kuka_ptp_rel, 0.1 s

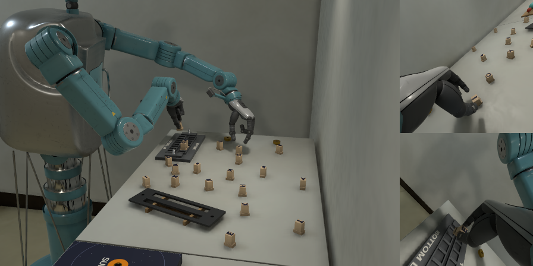R joints 42 4 -60 103 33 -64 -10, 404 143 80, 18 17 -97, 20 96 21, 4, tips 15 32 124, 16 57 125, 7 44 63. L joints 81 18 -91 60 90 -37 7, 622 29 56, -15 -21 -97, -82 57 0, 19, tips 15 -23 124, 16 -71 125, 6 -44 74. Torso joints 267. Base. Camera 460 -1396 564, 1 95 -32, 100 -2 0

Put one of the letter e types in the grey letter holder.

R: PTP_REL {A1 -0.62, A2 -0.01, A3 -0.07, A4 -0.68, A5 -0.46, A6 0.96, A7 0.03}
R: GRIP(0.0)
L: GRIP(18.9)
